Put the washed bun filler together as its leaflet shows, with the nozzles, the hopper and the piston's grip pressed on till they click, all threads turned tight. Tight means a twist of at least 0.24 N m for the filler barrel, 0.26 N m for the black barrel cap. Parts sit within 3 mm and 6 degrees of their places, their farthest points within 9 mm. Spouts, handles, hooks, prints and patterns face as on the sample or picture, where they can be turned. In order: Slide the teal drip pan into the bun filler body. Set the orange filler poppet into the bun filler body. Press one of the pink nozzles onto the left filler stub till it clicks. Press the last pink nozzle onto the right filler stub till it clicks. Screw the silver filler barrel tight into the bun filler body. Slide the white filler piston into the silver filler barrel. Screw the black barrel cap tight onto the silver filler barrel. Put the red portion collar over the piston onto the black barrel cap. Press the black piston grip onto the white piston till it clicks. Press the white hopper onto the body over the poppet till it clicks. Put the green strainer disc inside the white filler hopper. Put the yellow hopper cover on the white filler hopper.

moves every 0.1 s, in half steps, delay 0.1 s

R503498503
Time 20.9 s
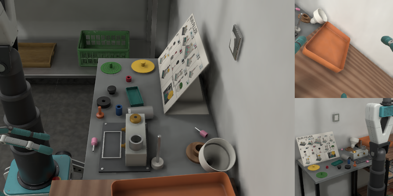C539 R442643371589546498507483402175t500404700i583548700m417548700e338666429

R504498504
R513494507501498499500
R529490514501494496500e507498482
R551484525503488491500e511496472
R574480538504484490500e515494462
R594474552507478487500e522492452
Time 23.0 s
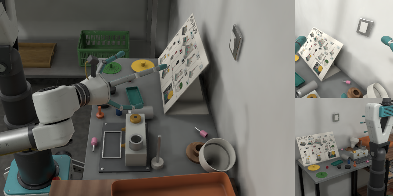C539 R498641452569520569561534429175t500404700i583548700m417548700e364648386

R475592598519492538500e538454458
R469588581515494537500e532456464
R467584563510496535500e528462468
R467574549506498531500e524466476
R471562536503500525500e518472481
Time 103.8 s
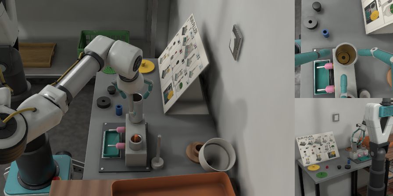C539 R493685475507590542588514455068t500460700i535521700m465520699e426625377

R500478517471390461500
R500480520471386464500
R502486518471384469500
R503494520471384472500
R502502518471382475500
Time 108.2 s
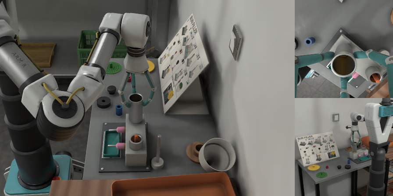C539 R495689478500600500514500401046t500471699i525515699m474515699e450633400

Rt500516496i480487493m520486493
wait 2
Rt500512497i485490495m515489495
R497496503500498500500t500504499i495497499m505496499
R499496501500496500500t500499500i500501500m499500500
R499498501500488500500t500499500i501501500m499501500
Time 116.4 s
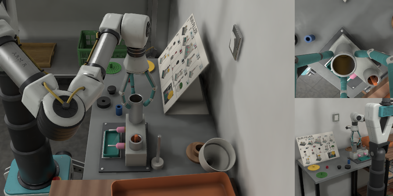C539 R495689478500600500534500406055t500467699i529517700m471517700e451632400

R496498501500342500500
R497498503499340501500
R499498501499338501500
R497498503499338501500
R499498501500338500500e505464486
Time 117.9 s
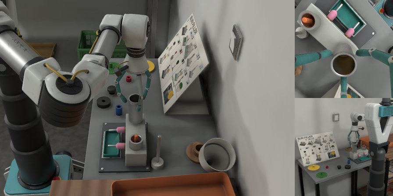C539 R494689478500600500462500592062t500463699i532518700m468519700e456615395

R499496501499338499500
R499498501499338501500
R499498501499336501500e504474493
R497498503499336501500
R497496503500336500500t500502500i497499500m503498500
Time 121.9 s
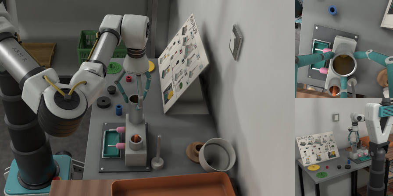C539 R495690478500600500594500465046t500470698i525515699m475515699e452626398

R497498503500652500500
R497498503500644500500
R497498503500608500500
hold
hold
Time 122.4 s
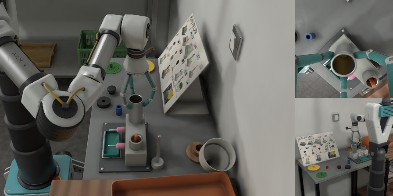C539 R494690478500600500525500403046t500470698i525515699m475515699e450633400

hold
hold
hold
Rt500512497i485489495m516489495
R497498503499498499500t500504499i495496499m505496499
R497498503499496499500t500499500i501500500m499500500
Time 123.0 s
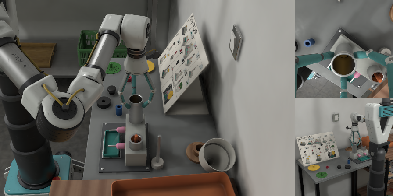C539 R494690478500600500514500401047t500470698i525515699m475515699e450634400

R497498503500488500500t500499500i501501500m499501500
R497498503500450500500t500498500i501501500m499501500e503480489
R497498503500408500500t500498500i502500500m498501500
R499498501500372500500t500495500i505501500m495503500
R499496501500352500500i505501500
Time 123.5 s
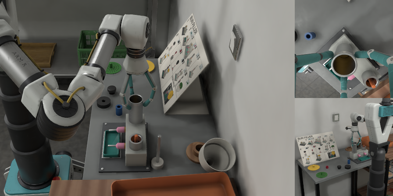C539 R494690478500600500542500409053t500467699i528517699m472516699e451632400

R499498501500344500500t500497501
R497496503500340500500
R497498503500338500500t500499501e510464487
R497498503499338501500
R499498501499338501500
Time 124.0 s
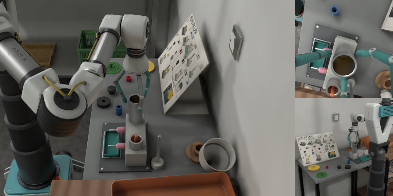C539 R494690479500600500599500490061t500463700i532518699m468519699e452626398

R499498501500338500500
R499498501500336500500
R497496503500336500500
R497496503499338499500e507468490
R499496501499338499500
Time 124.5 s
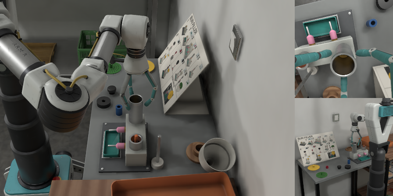C539 R494690478500600500555500583062t500463700i532518699m468519699e454621396

R499498501497338500500
R497498500499338501500
R497498503499338501500
R497498503499338501500
R497498503500338500500
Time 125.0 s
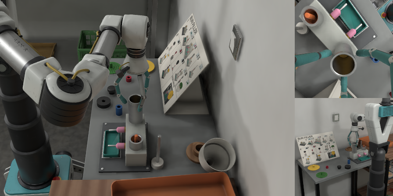C539 R494690478500600500453500588062t500463700i532518699m468519699e456615396

R497498503500338500500e504470493
R497498503500338500500
R499496501499336499500
R499498501499336499500
R499498501500338500500t500503500i498499500m502498500
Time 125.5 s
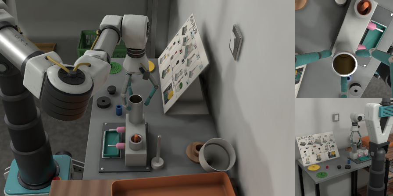C539 R494690479500600500400500499062t500463700i532518699m468519699e457611395

R497498500499338501500t500509500i493496500m507496500
R497496503499346501500t500512500i490494500m510494500
R497498503500386500500t500511500i490494500m510494500
R497498503500432500500t500503499i497497499m503498499
Rt500509497i488492496m512493496
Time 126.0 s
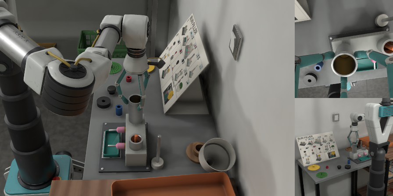C539 R495690478500600500444500417048t500471700i527516700m474515700e458607395

Rt500516495i480487493m520488493
Rt500519494i477486492m522487492
Ri478486493m522488493
R497496503499508499500t500520494i475484491m525486491
R496496501500544500500t500522494i472482490m528485490
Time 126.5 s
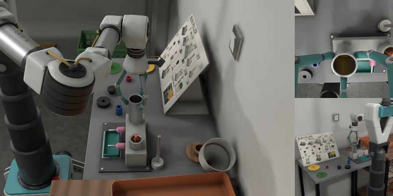C539 R494690478500600500451500413046t500472699i526516699m475515699e458607395

R496496501500588500500t500522493i472481489e494504494
R497496500501622499500i471482489m528484490
R499496501501640499500i470483489
R499496501501646499500
R497498500500650500500
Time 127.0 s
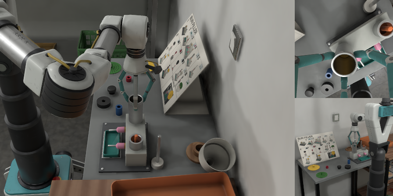C539 R494690478500600500409500459046t500472699i527515699m476515699e458608395

R496496501500650500500
R496496501500650500500
R496496501501650499500e491516497
R496496501501650499500
R496496501501650499500
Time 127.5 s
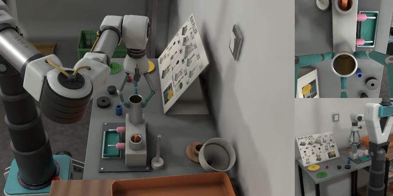C539 R495690478500600500416500555046t500471699i526515699m475514699e457613395

R496496501500650500500
R496496504500650500500
R496496504500650500500
R496496504500650500500e492520500
R496496504501650499500
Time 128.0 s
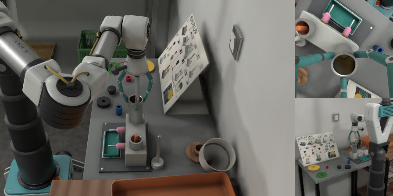C539 R495690478500600500501500600046t500471699i526515699m475514699e455617396

R496496504501650499500
R496496504499650499500
R496496504500650500500
R497496506500646500500e492522503
R499496504501630499500
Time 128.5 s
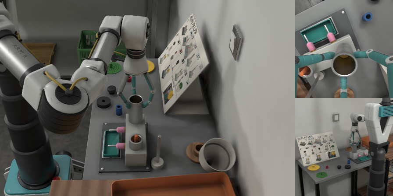C539 R494690478500600500585500553046t500472698i526515699m475515699e454622397

R499496504501612499500
R499496504500598500500
R499496504500592500500
R499496504500590500500
R499496504500588500500
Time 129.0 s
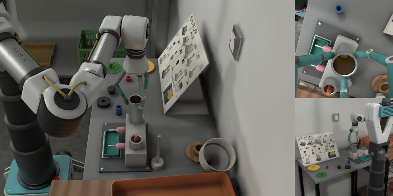C539 R494691478500600500599500483046t500472698i526515699m475514699e453626398

R497496503500586500500e493510499
R500496503500586500500
R499496501499588499500
R499496501499588499500
R499496501499588499500
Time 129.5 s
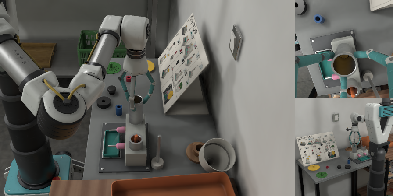C539 R494691478500600500573500432046t500472698i526515699m475515699e452629399

R499496501501586499500
R499496501501586499500
R499496501501584499500t500522494m526482490
R500496503500562500500e494508500
R501496501500538500500i467488489m524479490
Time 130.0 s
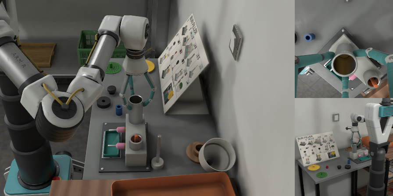C539 R494691478500600500525500403046t500472698i528512699m477517699e450633400

hold
Ri466490489m522477490
R499498501500498500500i465491489m521475490
R499498501500498500500
Ri465492489m521474490
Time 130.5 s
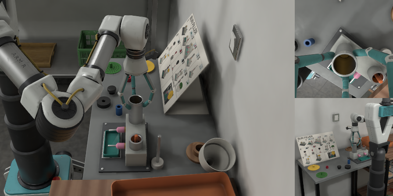C539 R494691478500600500516500401046t500472698i529511699m478518699e450634400

hold
Rt501522494i464493489m521474490
Rt501515496i476492493m517485494
Rt500504499i492498499m504495499
Rt500499500i501500500m499500500
Rt500499500i501501500m498500500
Rt500499500i501501500m498500500
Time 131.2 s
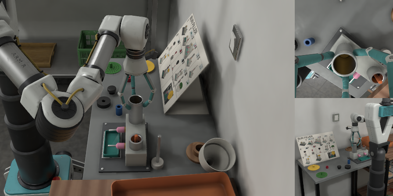C539 R494691478500600500517500401049t500470699i530512699m477519699e450633400

R499498501t500498500i501502500m498500500
Rt500494500i504504500m493502500
Rt500491500i504506500m492502500
Rt500494500m493501500
Ri501503500
Rt500500501
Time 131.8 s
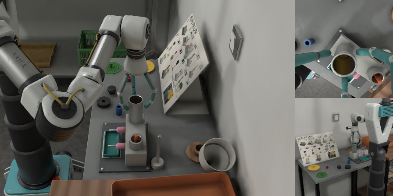C539 R494691478500600500516500401064t500461699i534518699m468520699e450633400

R499498501i500501501
R499492501i500501500m499500500
R499468501i500501500
R501444496
R515430470
R532432439
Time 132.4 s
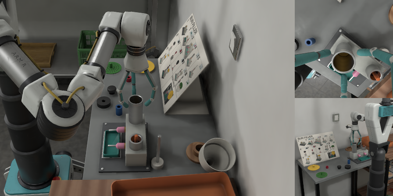C539 R495686478500600500516500401066t500461700i534520699m466520699e450632400

R547448409
R556466387
R562482379
R562496376
R560512383
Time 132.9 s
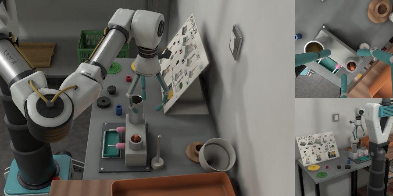C539 R504678459500600500516500401066t500461700i534520699m466520699e447624391

R552526394t500504500i497499500m502498500
R540540419t500509500i492496500m507495500
R526542447t500512500i490494500m510494500
R514532471t500512500i490494500m510494500
Rt500506500i490494500m510494500
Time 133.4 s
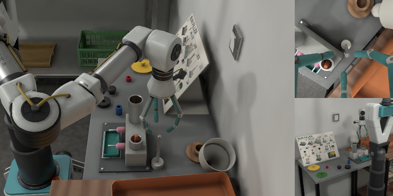C539 R513684441499600500516500401047t500471700i526515699m474515699e442622385

R500506497t500505500i496498500m504498500
Rt500504500i496498500m504498500
Rt500505499i496498499m503498499
Rt500511497i486492496m513492496
R497502503t500502500i498498500m502499500
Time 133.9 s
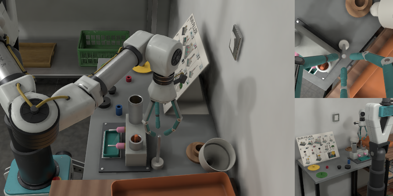C539 R514686440500600500516500401027t500480699i517510699m482510699e441622385

R499518504499498499500t500497501i503501501m498501501
R500536506t500498502i504502503m497502503e497510503
R501550504t500503500i496498500m503498500e497512503
R500552503500500500500t500509498i489494497m510494497
R499538501t500503500i497499500m502499500
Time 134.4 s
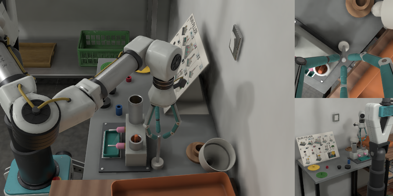C539 R514692441500600499517499401018t500484699i513507699m487508699e441624386

Rt500503501i498499501m502499501
Rt500499501i500500501m499501501
R497500503t500506498i492495497m508496498
Rt500511496i486492494m513493495
Rt500507498i492495497m508496498
Rt500507498i491495497m508495497
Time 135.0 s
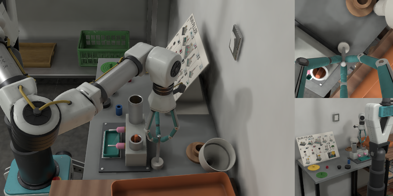C539 R514696441500600500516500401008t500489699i508505698m491505698e441625386

Ri490494497m509494497
Ri490494496
Rt500508497i490493496m510494496
hold
hold
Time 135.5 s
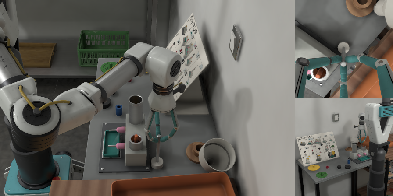C539 R514696441500600500516500401008t500489699i508505699m491505699e441625386

R497470503500498500500i489493495m511494495
R496442504500494500500t500509497
R495408511500486500500i488493495
R488388519500474500500m512493495
R482374533500466500500t500510497i487492495
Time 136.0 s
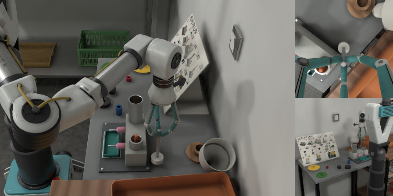C539 R514688441500600500520500402007t500489699i508505699m491505698e441623385

R475370543500460500500t500511496i486491494m513492494e527452501
R468372556500458500500e533434501
R463376567499456501500e537420502
R456386577499456501500e538410504
R453394586499456501500e540406508
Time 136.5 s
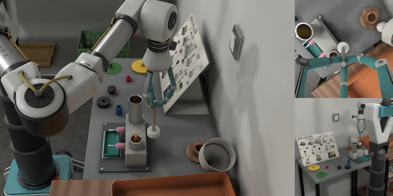C539 R509664450501600500546499411007t500490699i508505699m491505698e447613386

R448406594500456500500e541410518
R445416600500458500500e541412523
R442434603501460501500e542434532
R442456600500462503500e542446538
R452486581500472503500e530464529
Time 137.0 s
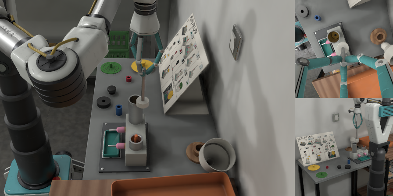C539 R500647469501600500569499428007t500490699i508505699m492505698e456596390

R464510560500482500500e519480521
R478516537
hold
R493504507501498501500
hold
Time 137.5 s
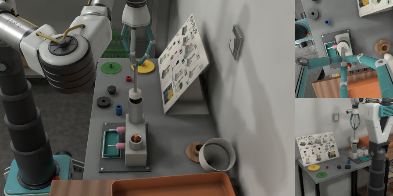C539 R494648478501600500576499435007t500490699i508505699m492505698e461591395

hold
hold
R499504501t500513496i483489492m517490493
R499512501500500497500t500521491i472483485m527484486
R499518501t500524489i469481482m531482483
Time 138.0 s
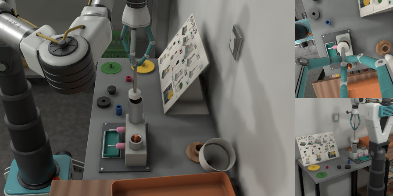C539 R494649478500600500576500436007t500490699i508505699m492505698e461592395

R499520501
R499522501t500524490
R497528503i469480482
R497540503
R497554503
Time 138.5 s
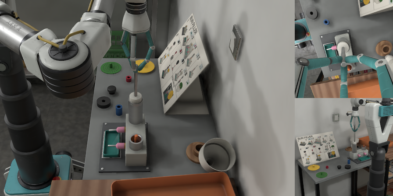C539 R495654478501600500576499436006t500491698i507505698m492505698e460594394

R499566501499500499500
R499574501
R499576501
R496576501
R496572501
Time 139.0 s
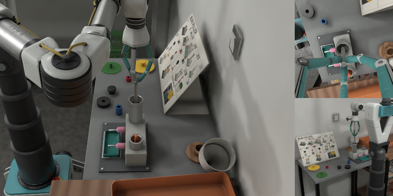C539 R495666478502600499576498436006t500490698i507505698m492505698e459600394

R496564501e490524493
R497546500
hold
R497516500
hold
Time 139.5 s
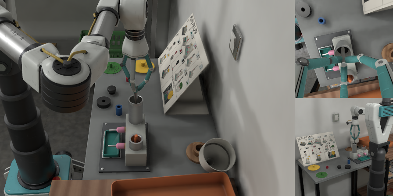C539 R495674478502600500577498436006t500490698i507505698m492505698e458604394

Ri469482483
hold
Rt500519493i476486489m523486489
R499512501t500506498i492495497m508495497
R499508501t500499500i501500500m500500501
R499504501t500499500m499500500
R499496501t500498500i501501500m499501500
R497472503t500498500i502501500m498501500
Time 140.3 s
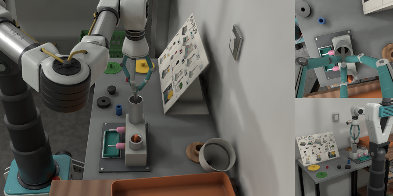C539 R495674478502600500577498436009t500488698i508506698m491506698e458604394

R494444506500496500500t500494500i507504500m495503500
R482426519500472500500t500493501i508504501m494504501
R468428536500442500500
R456456554499410501500m497502501
R450490563497390500500
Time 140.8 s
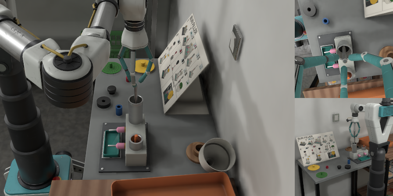C539 R493666480502600500583498445025t500481699i516510699m484509699e460600395

R446520567497376500500m499500500e526510536
R447540566497370500500t500496500i503502500m496502500e525516538
R447550563499368501500t500491500i508505500m492504500
R450554560497368503500t500486500i513507500m488507500
R453558557499368501500t500484500i515508500m485508500
